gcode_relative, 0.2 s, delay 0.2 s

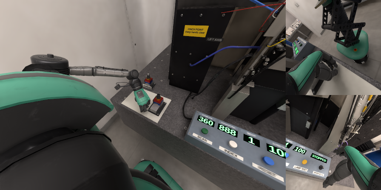R 455 -360 991, 0 0 -100, 100 0 0, 96, tips 15 -12 123, 21 106 124, 4 106 125, -13 107 122, -28 104 102. L 336 355 743, 1 1 -100, 34 94 1, 3, tips 15 -38 124, 24 -57 125, 6 -55 125, -10 -40 63, -21 -39 57. Base. Head 45 41. Camera 131 60 1257, 42 54 -73, 70 -71 -12

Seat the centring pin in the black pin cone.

T2 G91 G1 X27.4 Y-15.1 Z34.9 A0.0 B0.6 C0.0 S0.0
T2 M100 (ring) 0.1 0.2 -2.4
T2 M100 (little) -0.6 -0.1 -1.4
